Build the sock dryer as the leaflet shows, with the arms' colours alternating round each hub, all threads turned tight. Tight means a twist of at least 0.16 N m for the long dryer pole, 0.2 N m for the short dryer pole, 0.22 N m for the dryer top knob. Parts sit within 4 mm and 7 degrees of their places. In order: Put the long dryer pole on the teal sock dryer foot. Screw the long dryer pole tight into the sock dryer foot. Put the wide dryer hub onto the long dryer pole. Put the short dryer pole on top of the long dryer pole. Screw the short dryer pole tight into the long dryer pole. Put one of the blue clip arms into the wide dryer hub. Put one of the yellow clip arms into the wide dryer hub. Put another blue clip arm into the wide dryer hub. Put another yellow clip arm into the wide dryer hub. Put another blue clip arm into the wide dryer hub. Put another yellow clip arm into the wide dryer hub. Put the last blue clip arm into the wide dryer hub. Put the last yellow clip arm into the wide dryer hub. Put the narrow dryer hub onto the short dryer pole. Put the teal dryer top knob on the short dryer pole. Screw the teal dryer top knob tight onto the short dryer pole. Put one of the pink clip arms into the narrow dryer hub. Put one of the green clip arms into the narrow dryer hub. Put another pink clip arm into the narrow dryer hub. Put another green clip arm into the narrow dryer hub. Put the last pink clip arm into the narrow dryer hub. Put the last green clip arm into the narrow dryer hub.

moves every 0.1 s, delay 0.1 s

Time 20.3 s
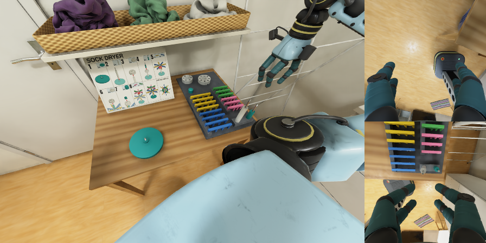C555 R583566346500600499590500543037t519473631i519527631m481527631r481473631e611528277 L381582236500600500579500561112t519566631i519434631m481434631r481566631e398534161 E462554

R502549508501440500500
R502553505500443500500
R502555502500449500500
R502552500500463500500
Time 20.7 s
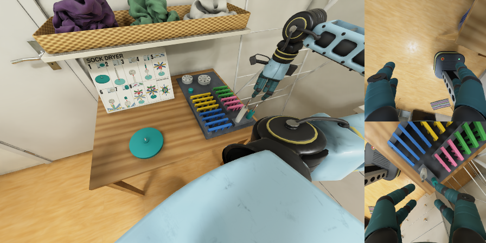C555 R583587349500600500531500595037t519473631i519527631m481527631r481473631e613535279 L381582235500600500579500561112t519566631i519434631m481434631r481566631e398534161 E462554

R501546499501479500500
R501538499501491500500e501506501
R500531499
R500525499
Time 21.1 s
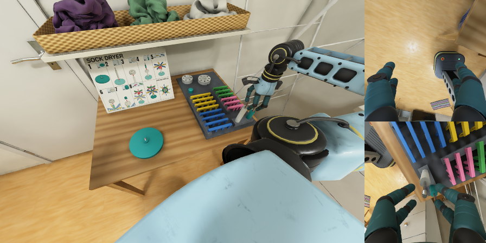C555 R584601349500600500513500599037t519473631i519527631m481527631r481473631e613536279 L381582236500600500579500561112t519566631i519434631m481434631r481566631e398534161 E462554

R500521499
R500514499
hold
hold
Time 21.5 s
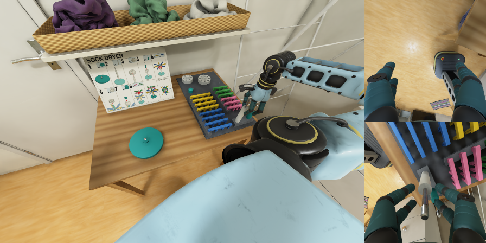C555 R584608349500600500513500599037t519473631i519527631m481527631r481473631e613537280 L381582235500600500579500561112t519566631i519434631m481434631r481566631e398534161 E462554

hold
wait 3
R500499499t500512500i500488500m500488500r500512500
R500498499499500501500t500508498i500488497m500488497r500512497
Rt500504500i500496500m500496500r500504500
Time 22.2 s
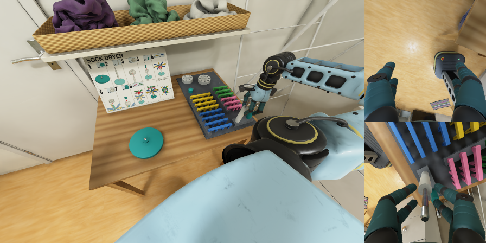C555 R583608349500600500513500599023t519481631i519519631m481519631r481481631e613537280 L381582235500600500579500561112t519566631i519434631m481434631r481566631e398534161 E462554

Rt500503499i500496499m500496499r500504499
R500500500t500515495i500479492m500480492r500519492
Rt500526488i500464480m500465480r500535480
Rt500529484i500458471m500464474r500537474
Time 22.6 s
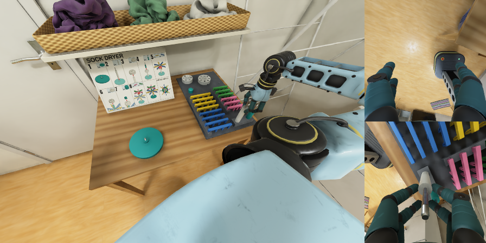C555 R583608349499600499513501599018t519483630i519518631m481505626r481494626e613537280 L381582235500600500579500561112t519566631i519434631m481434631r481566631e398534161 E462554

Rt500526486i500461474m500475482r500525482
R500498499t500525488i500462476m500476484r500524484
R500496499t500524489i500463478m500478486r500522486
R500490499t500523489i500464479
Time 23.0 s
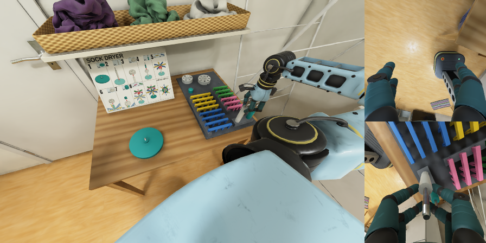C555 R583608349499600499513501599017t519484630i519517631m481505626r481495626e613537280 L381582235500600500579500561112t519566631i519434631m481434631r481566631e398534161 E462554

R500483499t500522490i500465480m500479487r500521487
R499473499i500466481m500480488r500520488
R497468498500498500500t500521490m500481488
R487467496500495500500t500521491i500467482r500519489e500501501
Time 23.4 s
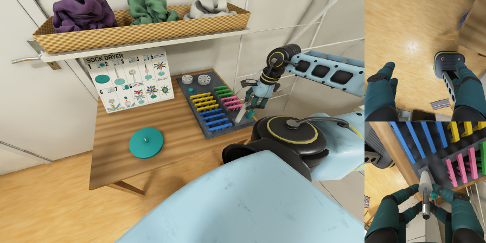C555 R583601349500600500513501599018t519484630i519517631m481505626r481495626e613536279 L381582235500600500579500561112t519566631i519434631m481434631r481566631e398534161 E462554

R475471494500490500500t500520491m500482489r500518489e500503506
R460477492500485500500e499504514
R450482491500481500500i500468483e497504522
R443486489500478500500e495505529
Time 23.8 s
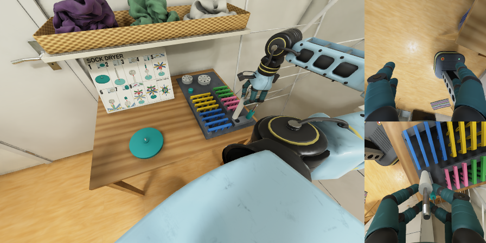C555 R573591347500600500499500600018t519483630i519517631m481505626r481495627e613537281 L381582235500600500579500561112t519566631i519434631m481434631r481566631e398534161 E462554

R441489488500477500500e493507535
R440491488500477501500
R439492488500478501500
R438494488499478501500t500519492m500483490r500517490
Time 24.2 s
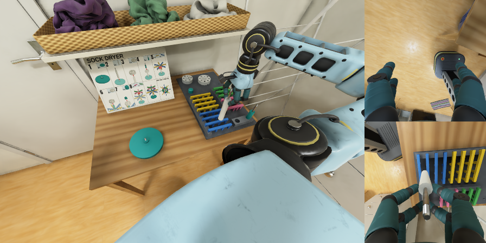C555 R552587343501600500472500596018t519483630i519517631m481505626r481495627e611539292 L381582235500600500579500561112t519566631i519434631m481434631r481566631e398534161 E462554

R437494487499478501500
R437495487500478501500
R437495486500478501500
R437495486500478501500
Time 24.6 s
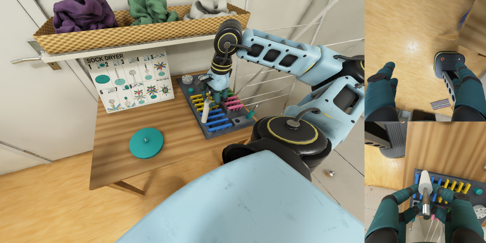C555 R530586339501600500447500585018t519483630i519517631m481505627r481495627e602544312 L381582235500600500579500561112t519566631i519434631m481434631r481566631e398534161 E462554

R437496487500478501500
R437497487500478501500
R437498486500478501500e437513536
R438499486500478501500e437501528
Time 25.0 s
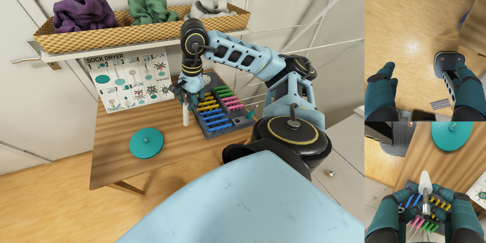C555 R507584335501600500426501567018t519483630i519517631m481505627r481495627e582553331 L381582235500600500579500561112t519566631i519434631m481434631r481566631e398533161 E462554

R438499486500478501500e441490522
R439502487500478501500e443484516
R440504488500478501500e443488511
R441506488500478502500e443493505
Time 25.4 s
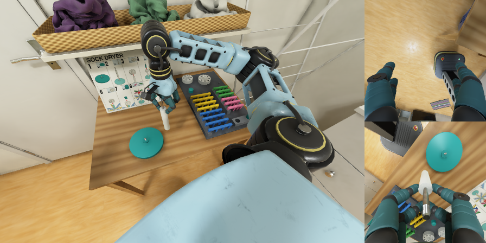C555 R485584330501600499411501545018t519483630i519517631m481505627r481495627e560551340 L381582235500600500579500561112t519566631i519434631m481434631r481566631e399534161 E462554

R443508489500478502500
R450509490500480502500
R459511492501484501500
R473515495501489501500
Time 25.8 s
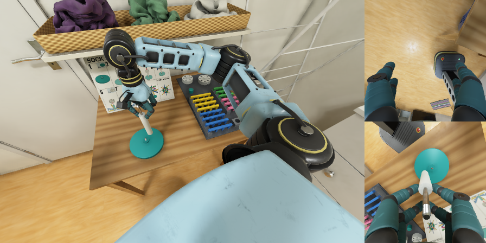C555 R465587327501600499402501521018t519483630i519517631m481505627r481495627e540550341 L381582235500600500579500561112t519566631i519434631m481434631r481566631e399534161 E462554

R485519497
R495521499
R500520500
R502514500
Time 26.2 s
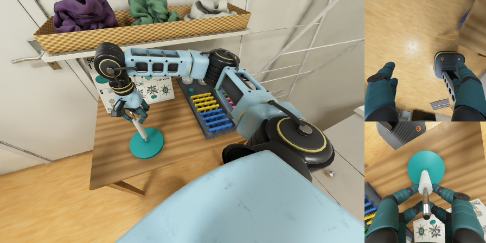C555 R459594326501600500401501513018t519483630i519517631m481505627r481495627e533552340 L381582235500600500579500561112t519566631i519434631m481434631r481566631e399534161 E462554

hold
R501501500
hold
hold
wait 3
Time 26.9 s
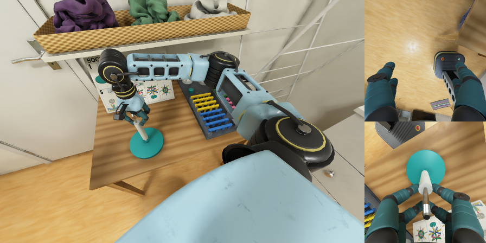C555 R459597326500600500401500514018t519483630i519517631m481505627r481495627e534554340 L381582235500600500579500561112t519566631i519434631m481434631r481566631e399534161 E462554

hold
R503499500
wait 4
R501500500499499501500
R500501501499499502500
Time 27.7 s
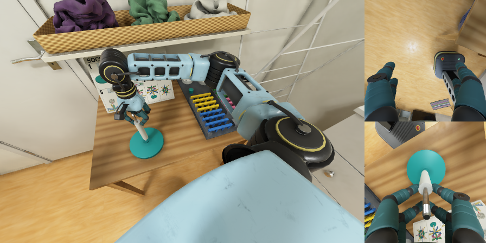C555 R460597326500600500401500514018t519483630i519517631m481505627r481495627e534554340 L381582235500600500579500561112t519566631i519434631m481434631r481566631e399534161 E462554

R500503502499500502500
R501504501499500502500
R501505500
R501505500
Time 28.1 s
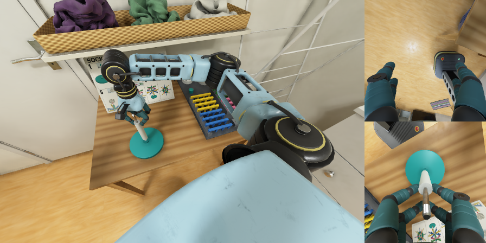C555 R459598326498600499401498513018t519483630i519517631m481505627r481495627e535554340 L381582235500600500579500561112t519566631i519434631m481434631r481566631e399534161 E462554

R501505500
R502505500
R502505499
R502505499
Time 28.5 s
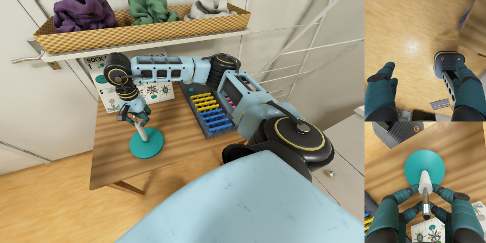C555 R459600326498600499401498513018t519483630i519517631m481505627r481495627e536555340 L381582235500600500579500561112t519566631i519434631m481434631r481566631e399534161 E462554

R501504499
R501503500
hold
Rt500518493i500469483m500484491r500516491
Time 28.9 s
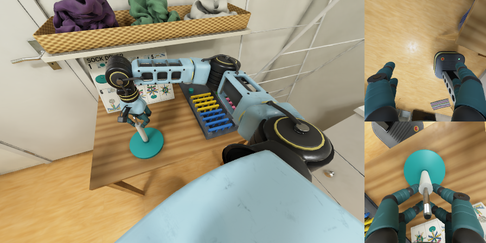C555 R459602326498600499401498513018t519484630i519518631m481505627r481495627e536556340 L381582235500600500579500561112t519566631i519434631m481434631r481566631e399534161 E462554

R502500500t500517493
hold
R502500500500503500500i500469484
R504500499500509500500
R505500499500518500500
R507500498500529500500
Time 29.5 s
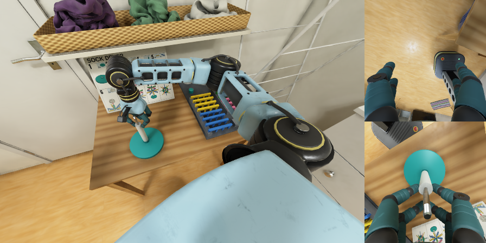C555 R460601326497600499401498517018t519484630i519518631m481505627r481495627e536556340 L381582235500600500579500561112t519566631i519434631m481434631r481566631e399534161 E462554

R509500497500541499500
R510500495500553499500
R510500492500561499500
R509500491500565500500
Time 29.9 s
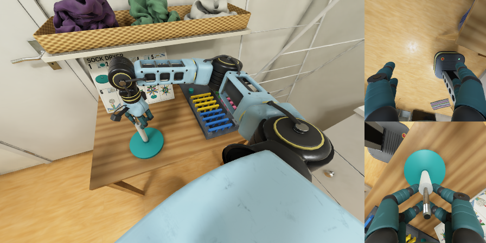C555 R462602325498600500419498559018t519484630i519518631m481505627r481495627e538557340 L381582235500600500579500561112t519566631i519434631m481434631r481566631e399534161 E462554

R507500489500565500500
R505500489500565500500
R502500488500565499500
R500500489500566499500
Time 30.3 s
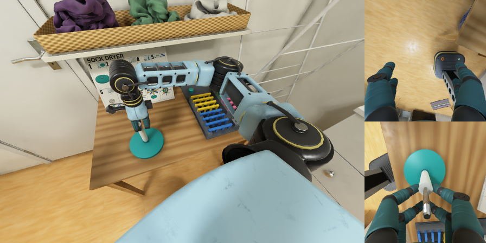C555 R464602322498600501486498599018t519484630i519518631m481505627r481495627e538558340 L381582235500600500579500561112t519566631i519434631m481434631r481566631e399534161 E462554

R498500489500566500500
R496500490500566500500
R494500492500565500500
R493500494500565500500
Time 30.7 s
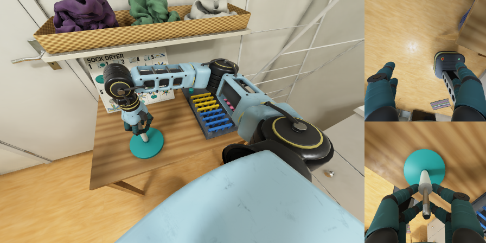C555 R463602318500600502562498579018t519483630i519517631m481505627r481495627e535559340 L381583235500600500579500561112t519566631i519434631m481434631r481566631e399534161 E462554

R491500495500566500500
R491500497500566500500
R490500500500566500500e488500497
R491500502500565500500e491490499
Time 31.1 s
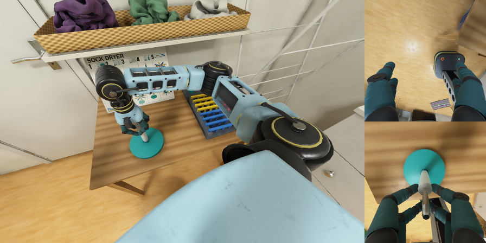C555 R459602316502600501599498510018t518483630i519517631m481505627r481495627e530560338 L381582235500600500579500561112t519566631i519434631m481434631r481566631e399534161 E462554

R491500505500566500500e494488500
R492500507500566500500
R494500509500566500500
R496500510500566500500
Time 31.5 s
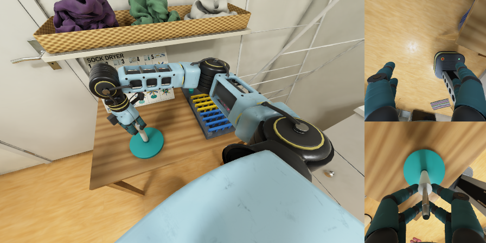C555 R455601317502600500576498435018t518482630i519517631m481505627r481495627e527557338 L381582235500600500579500561112t519566631i519434631m481434631r481566631e399534161 E462554

R498500511500566500500
R501500512500566500500
R503501512500565500500
R505501511500565500500
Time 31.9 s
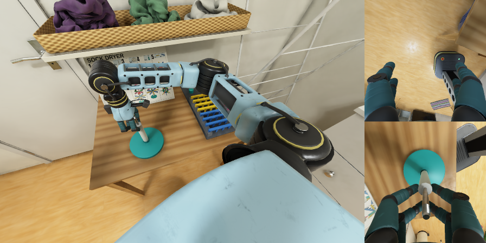C555 R454601321501600498495498400018t518483630i519517631m481505627r481495627e528558338 L381582235500600500579500561112t519566631i519434631m481434631r481566631e399534161 E462554

R508500510500565500500
R510500510500566500500
R509500507500554500500
R507500504500532500500i500469483
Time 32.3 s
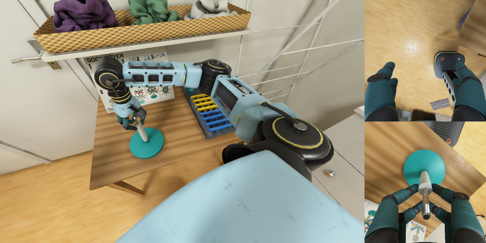C555 R455601325500600498432498427018t518483630i519517631m481505627r481495627e530559338 L382582235500600500579500561112t519566631i519434631m481434631r481566631e399534161 E462554

hold
hold
hold
hold
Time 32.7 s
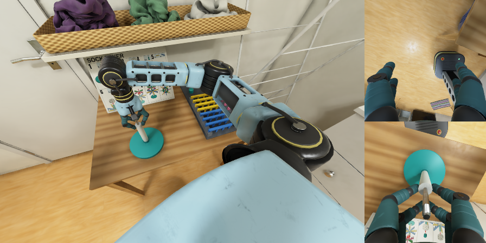C555 R456602326499600498414498449018t518483630i519517631m481505627r481495627e531560339 L381582235500600500579500561112t519566631i519434631m481434631r481566631e399534161 E462554

R502501500500497500500t500509497i500484493m500492496r500508496
R501501499500492500500t500499500i500499500m500499500r500499500
R500500498500483501500t500498500i500502500m500502500r500498500
R498500496500472501500t500496500i500503500m500504500r500496500
R497500494500456501500t500494500i500504499m500510501r500491501
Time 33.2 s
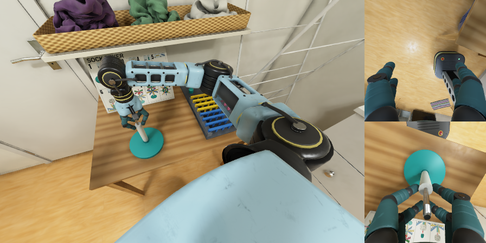C555 R456602325499600498418498442022t518481630i519520631m481507627r481493627e531560339 L381582235500600500579500561112t519566631i519434631m481434631r481566631e399534161 E462554

R496500492500443500500t500496501i500504500m500512503r500488503
R496500489500436500500i500502500m500511503r500489503
R498499488500434500500m500508502r500492502
R500499487500433501500m500505501r500495501
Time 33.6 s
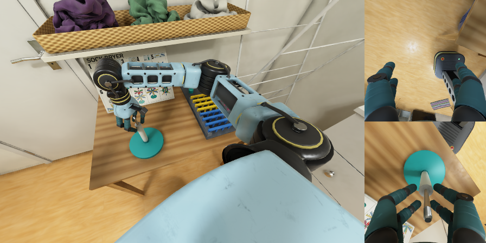C555 R454602322501600497477498403031t518476631i519524631m481519630r481481630e527558338 L381582235500600500579500561112t519566631i519434631m481434631r481566631e399534161 E462554

R503499487500432501500m500504501r500497501
R506499488500432501500r500498501
R508499490500433500500
R510499491500433500500
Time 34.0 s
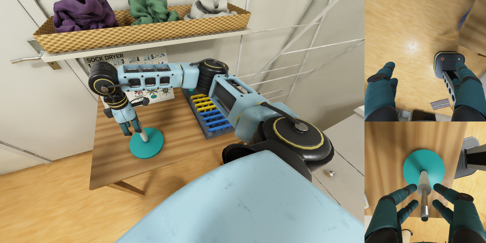C555 R454602318502600499548498412031t518477631i519524631m481523631r481477631e527558338 L381582235500600500579500561112t519566631i519434631m481434631r481566631e399534161 E462554

R511500493500433500500
R512500495500433500500
R513499498500433500500
R513499501500433500500
